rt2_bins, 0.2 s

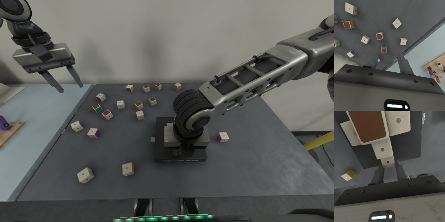R 259 -55 878, 0 0 -100, -2 -100 0, 30. L 450 324 1011, 0 0 -100, -48 88 0, 50. Base. Head -2 49. Camera 118 -2 1245, 66 -2 -75, -3 -100 0

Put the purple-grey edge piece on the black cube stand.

0 133 128 122 128 128 128 208 128 128 128 128 128 128 139 128 128 128 128 128
